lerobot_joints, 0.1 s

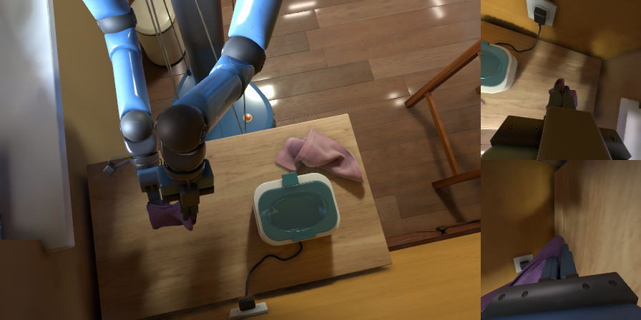R joints -4 -10 112 -7 -41 -95, 568 -201 286, 88 -2 -48, -47 -20 -86, 8. L joints -34 36 97 -8 -103 35, 601 -101 456, 49 -16 -86, 3 -98 20, 6. Torso joints 833. Base. Camera 678 -6 1151, -23 4 -97, 20 98 0
{"right_j1.pos": -3.8, "right_j2.pos": -9.8, "right_j3.pos": 111.7, "right_j4.pos": -7.2, "right_j5.pos": -40.9, "right_j6.pos": -94.5, "right_grip.pos": 8, "left_j1.pos": -34.2, "left_j2.pos": 36.0, "left_j3.pos": 97.4, "left_j4.pos": -8.3, "left_j5.pos": -103.4, "left_j6.pos": 34.7, "left_grip.pos": 7, "t1.pos": 832.8, "forward.pos": 0.0, "left.pos": 0.0, "turn_left.pos": 0.0}

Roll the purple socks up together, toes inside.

{"right_j1.pos": -2.6, "right_j2.pos": -9.7, "right_j3.pos": 111.3, "right_j4.pos": -2.0, "right_j5.pos": -40.1, "right_j6.pos": -78.6, "right_grip.pos": 0, "left_j1.pos": -32.4, "left_j2.pos": 32.6, "left_j3.pos": 100.0, "left_j4.pos": -4.9, "left_j5.pos": -103.9, "left_j6.pos": 39.2, "left_grip.pos": 3, "t1.pos": 832.8, "forward.pos": 0.0, "left.pos": 0.1, "turn_left.pos": 0.0}
